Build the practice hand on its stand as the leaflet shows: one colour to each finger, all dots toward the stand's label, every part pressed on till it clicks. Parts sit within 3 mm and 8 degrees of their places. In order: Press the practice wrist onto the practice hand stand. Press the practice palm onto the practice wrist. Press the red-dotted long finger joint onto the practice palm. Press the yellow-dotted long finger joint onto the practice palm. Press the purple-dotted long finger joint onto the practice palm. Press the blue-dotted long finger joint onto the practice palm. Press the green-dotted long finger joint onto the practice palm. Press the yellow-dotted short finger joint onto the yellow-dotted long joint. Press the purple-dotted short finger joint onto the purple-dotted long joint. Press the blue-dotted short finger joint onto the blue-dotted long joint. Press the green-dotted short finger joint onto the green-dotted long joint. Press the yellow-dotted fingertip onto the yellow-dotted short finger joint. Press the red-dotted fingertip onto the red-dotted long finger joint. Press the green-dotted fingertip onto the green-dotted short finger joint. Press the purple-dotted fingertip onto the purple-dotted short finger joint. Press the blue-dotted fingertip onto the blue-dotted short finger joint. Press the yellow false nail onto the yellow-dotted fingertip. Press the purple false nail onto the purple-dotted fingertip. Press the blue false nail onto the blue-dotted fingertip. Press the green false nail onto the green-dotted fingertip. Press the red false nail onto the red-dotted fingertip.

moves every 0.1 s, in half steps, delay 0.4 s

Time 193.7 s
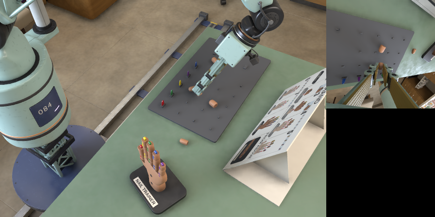C551 R524728455443582492459464416016e499569464

R486506474511474532500
R489506476510474530500
R489506478512474530500
R492508479512474530500
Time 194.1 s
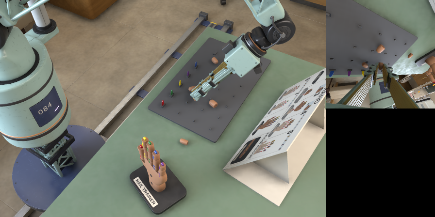C551 R522728450429570489483468407016e506581462

R492510479512474530500
R492510481510474530500
R492510483510472530500
R493510487512472528500
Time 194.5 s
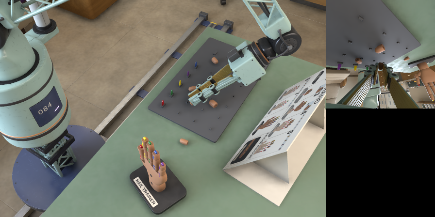C551 R520729445419556482505477403016e512594463

R496510491512474526500
R496508493506480521500
R499506496503488514500
R498510498502494508500
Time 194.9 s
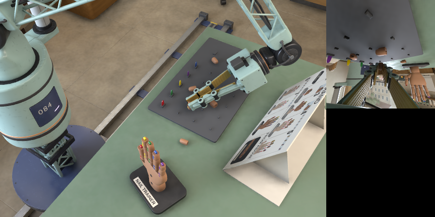C551 R518731442413541472526490404016e517607467

R500516498
R500518498
R500514500
R500510500
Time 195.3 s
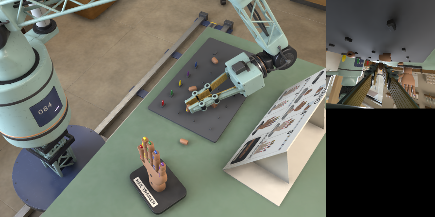C551 R518732441412531464538500407016e519614470

R500506500
hold
R500502500
hold
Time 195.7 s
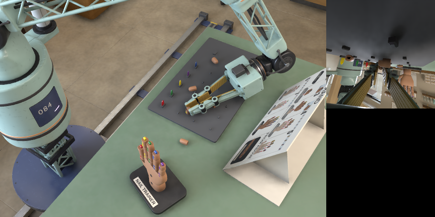C551 R518735441412530464538500407016e520617470

hold
R500500500
hold
hold
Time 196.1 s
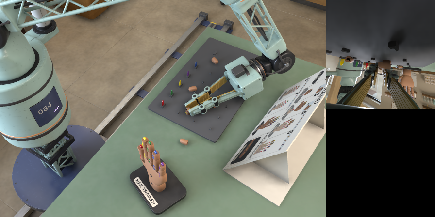C551 R518736441412530464538500408016e520617470

hold
R500500500500500500513
hold
hold
hold
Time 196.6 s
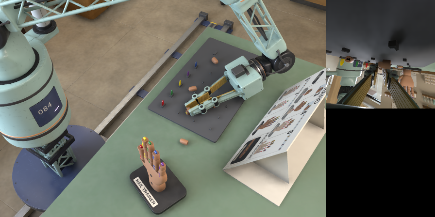C551 R518736441412530464538500408016e520617470

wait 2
R504496501
R509488504
R518476506
R522466510502498498500
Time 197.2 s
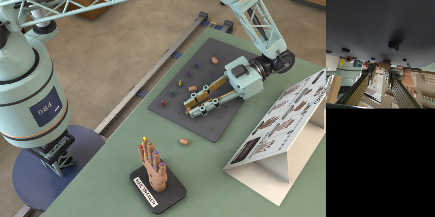C551 R518736441412530464538500408029e520617470

R520464508505492493500
R511468504508486488500
R504476499511480483500
R497480495514474481500
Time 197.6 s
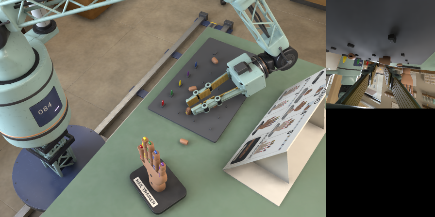C551 R521731442412531463538500408029e519615471

R492482491518472478500
R489484488517472476500
R489484488517472476500
R487486488517470476500
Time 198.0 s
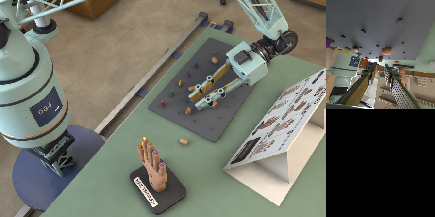C551 R522726442421542455550502414029e514599476

R487488486517470474500
R485488485517470474500
R486490482517472474500
R487492484517472476500
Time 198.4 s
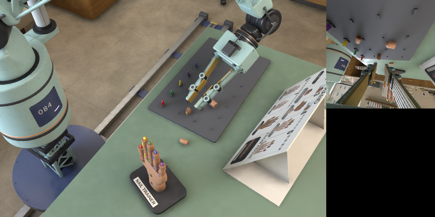C551 R520723439439559447567503426029e503577479

R487492486517472476500
R487492486517472476500
R489492486517472476500
R491494488518472478500
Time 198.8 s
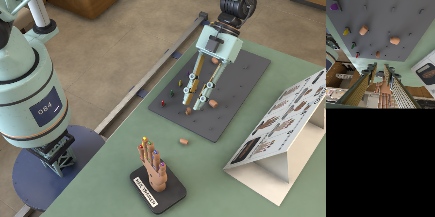C551 R516722436462573443582497442029e490557479

R494492491520474479500
R494494493522474479500
R496496493523472481500
R497498496525472482500
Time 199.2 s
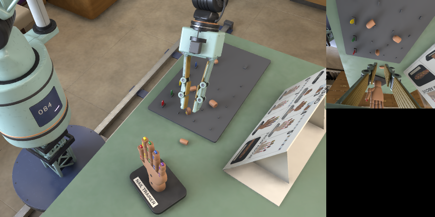C551 R514721433487584447591489460029e477542475

R500498498528474486500
R500498500528474488500
R500500502529474490500
R500502502529476492500
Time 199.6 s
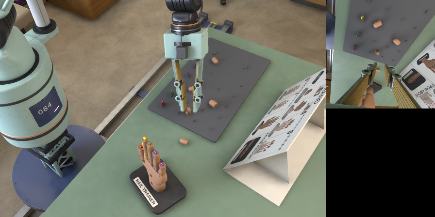C551 R514720432508591460595481476029e466532466

R502500500529476494500
R500498498532476495500
R502498498532474497500
R502496498532474497500
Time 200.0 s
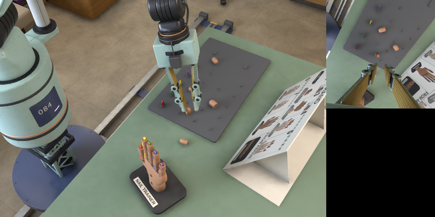C551 R513720432520596480597478490029e459527454

R502496498533474501500
R501494496531474504500
R503496493530474506500
R503498495528474508500
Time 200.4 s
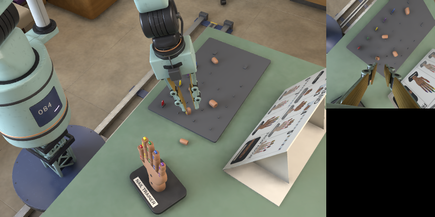C551 R513719433524597504597476503029e455526441

R500510498527476511500
R496524501522478510500
R496530503513486505500
R499524504507494503500
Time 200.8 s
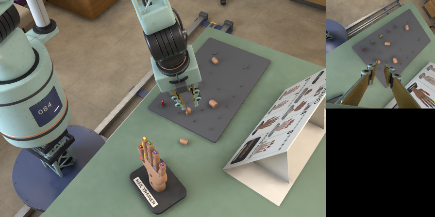C551 R512718433516595528596479517029e455530428

R501512504
R502508502
hold
R502502500
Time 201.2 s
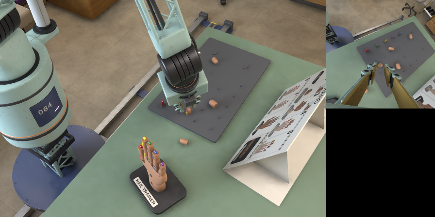C551 R511722434507592539595482525029e461537421

hold
hold
hold
R505504505496492509500
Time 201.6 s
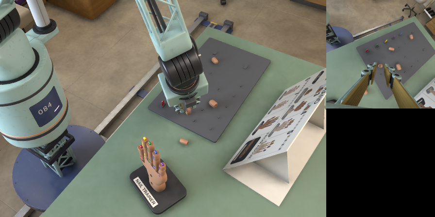C551 R511724434507592539595482525029e462538421

R512510510492484518500
R517516513491482524500
R514518509490482522500
R506528511493488516500
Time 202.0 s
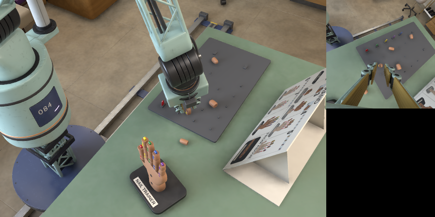C551 R511724434505592539595483527029e463538422

R501536514
R496530509498500500500
R497516505
R499508504
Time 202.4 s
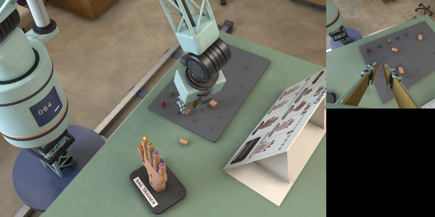C551 R514728436487594533592499538029e473545428

hold
R498504502
hold
hold
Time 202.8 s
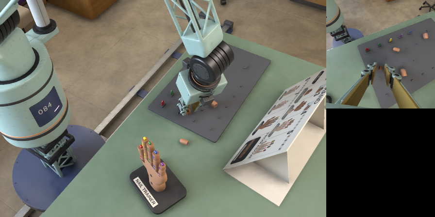C551 R514732438487594532592500538029e475547428

hold
R500500500500500500479
hold
hold
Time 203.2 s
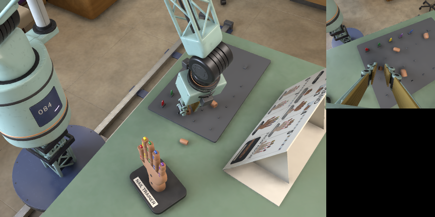C551 R513733438487594532592500538029e476547428

hold
hold
hold
hold
hold
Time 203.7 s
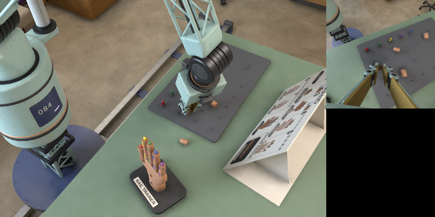C551 R513733438487594532592500538016e476547428

R500492500
R500478500
R500452500
R502430500
R500418500
R500420500
R500442500
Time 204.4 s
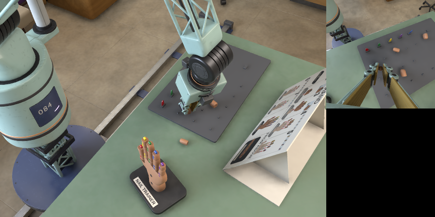C551 R513730438487594532592500538016e473544429

R500470500
R500492500
hold
hold
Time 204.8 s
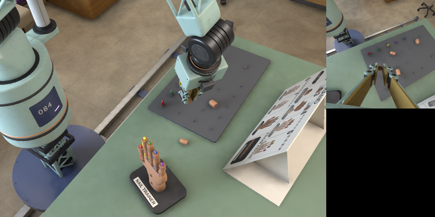C551 R514713438488594531592499538016e463534433

hold
B500499500
B500492500
B500478500
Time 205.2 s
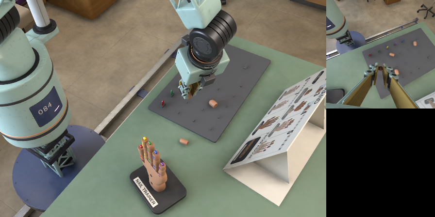C551 R513711438487594532592500538016e463534433

B500463500
B500452500
B500446500
B500446500
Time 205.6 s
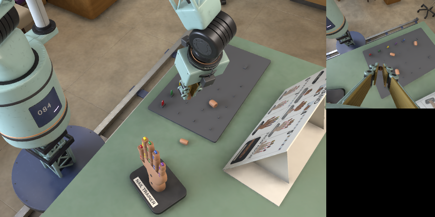C551 R512711435486594531592501539016e461534430

B500452500
B500464500
B500479500
hold
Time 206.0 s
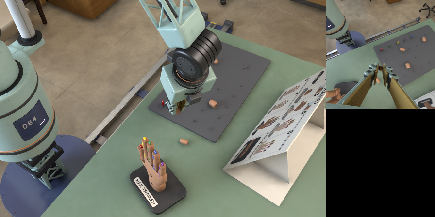C551 R500711417487594532592500538016e449534412

hold
hold
hold
hold
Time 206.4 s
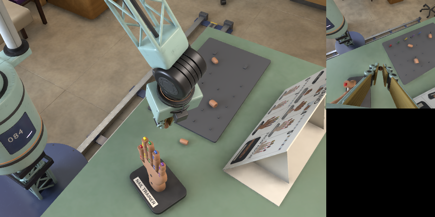C551 R494711409487594533592499538016e443534403

R503498505500506500500
R509496514500514500500
R521500532500524500500
R533510548500532500500
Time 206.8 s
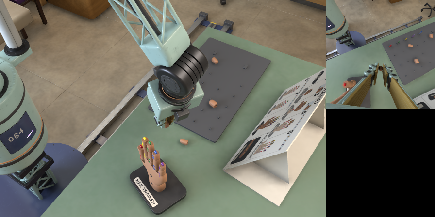C551 R494711409487594532592500539016e443534404

R542528563500538498500
R547546570502540498500
R545562568501540496500
R539568557501536496500
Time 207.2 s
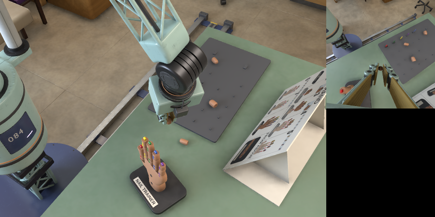C551 R498712415491594533597501524016e444534407

R524558538501530496500
R514540518501520496500
R504528507501510496500
R500522502
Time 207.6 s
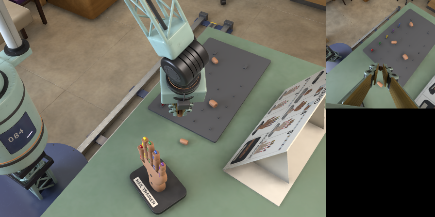C551 R507724429500594534600502497016e453540413

R500518500
R500512500
R500508500
R500504500
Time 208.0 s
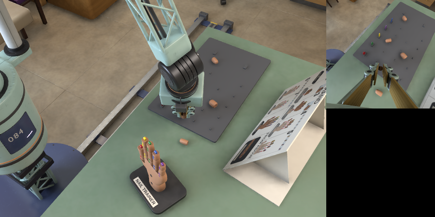C551 R509731432505594534599500488016e457544414

R500504500
hold
hold
hold
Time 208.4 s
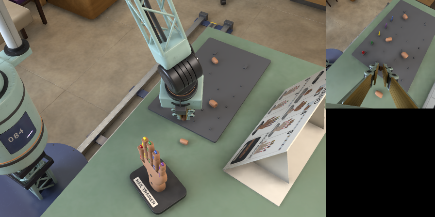C551 R509733432505594534599500488016e458545413

hold
hold
hold
R500500502
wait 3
R500500500500500500513
hold
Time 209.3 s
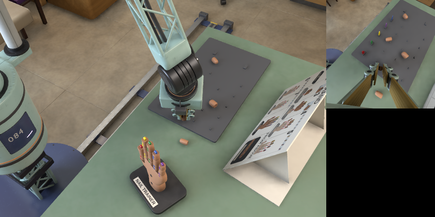C551 R509733432505594534599500488016e458545413

hold
hold
hold
hold
R500492500
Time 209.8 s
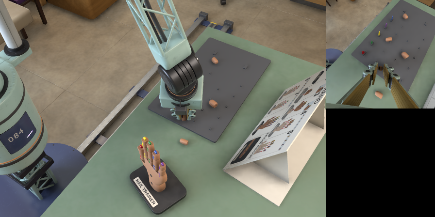C551 R509733432505594534599500488029e458545414

R500482500
R500466500500502500500
R500458500502504502500
R500460500504510501500
R500470502508516500500
R498484502514526499500
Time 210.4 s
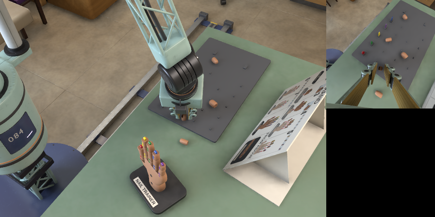C551 R509730432505594534599499487029e456543414

R500492502516532499500
R502494500516536499500
R500496502516536501500
R502496500516538499500
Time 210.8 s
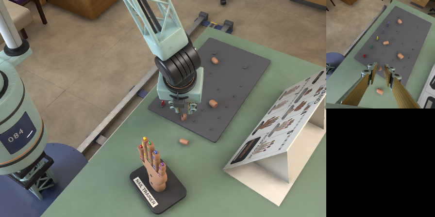C551 R509723432508593537598500478029e451539413

R502496502516538499500
R500494502514536497500
R500496502512536498500
R500496502510538500500
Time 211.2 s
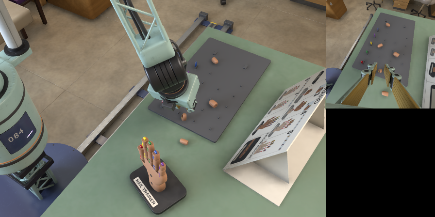C551 R509722433518588543589504454029e449538408

R502496502510540500500
R502496502508540498500
R502498502506538499500
R501496504504538499500
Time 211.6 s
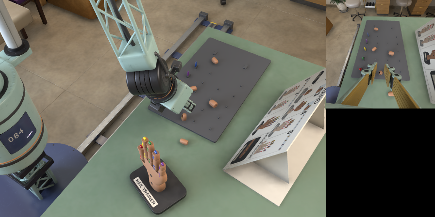C551 R509721433531584544573508433029e448537406

R503496504502538500500
R501496504498538498500
R503498504496538499500
R501498504494538499500
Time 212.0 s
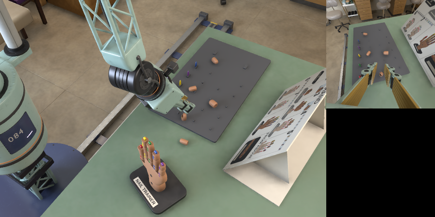C551 R510720433543582538551513415029e447536409

R502498502492536500500
R500500502492534500500
R501500504490534500500
R501500504488532501500
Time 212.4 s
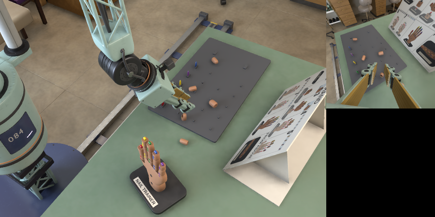C551 R510720434552581525527512404029e447534418

R501498506488532501500
R501500504488532501500
R501500504485534499500
R501500504485534499500
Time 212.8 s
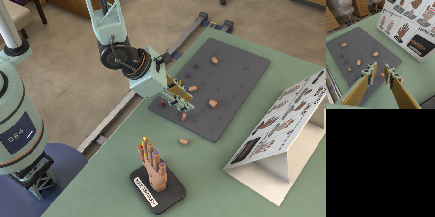C551 R510720434556582508503507400029e448533431

R503502504488534501500
R503502504488534501500
R503502504488536501500
R501502506490538500500
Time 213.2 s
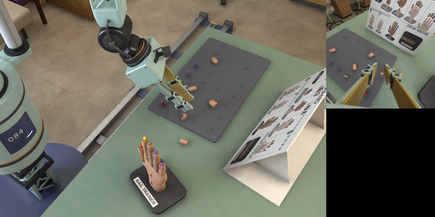C551 R510719435556582489480500402029e448533445

R501502504494540499500
R501502504496540499500
R501502504496540501500
R501504504498540500500
